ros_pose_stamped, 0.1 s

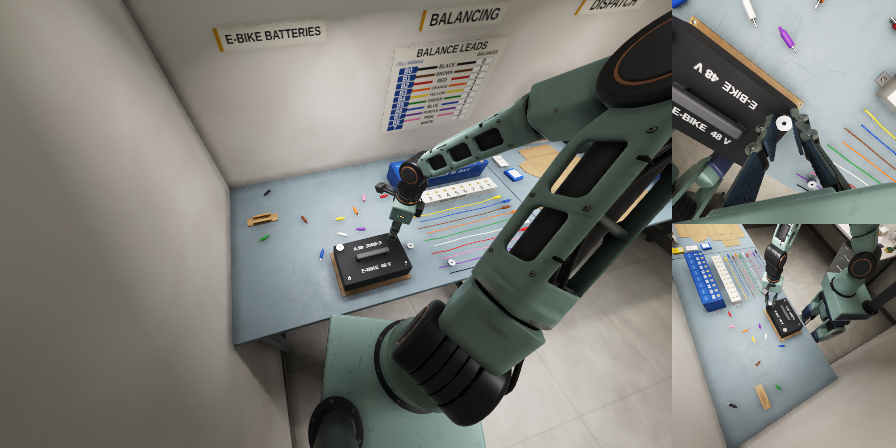R 412 -7 105, 0 0 -100, 96 -27 0, 22. Base. Camera -10 143 753, 56 6 -83, 10 -99 0
pose: {position: {x: 0.4117, y: -0.0070, z: 0.1049}, orientation: {x: 0.796, y: 0.606, z: 0.001, w: 0.000}}
gripper: {position: 0.0218}
base: {forward: 0.0000, left: 0.0000, turn_left: 0.000}

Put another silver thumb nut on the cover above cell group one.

pose: {position: {x: 0.4128, y: -0.0080, z: 0.1049}, orientation: {x: 0.922, y: 0.388, z: 0.000, w: 0.000}}
gripper: {position: 0.0107}
base: {forward: 0.0000, left: -0.0001, turn_left: 0.000}
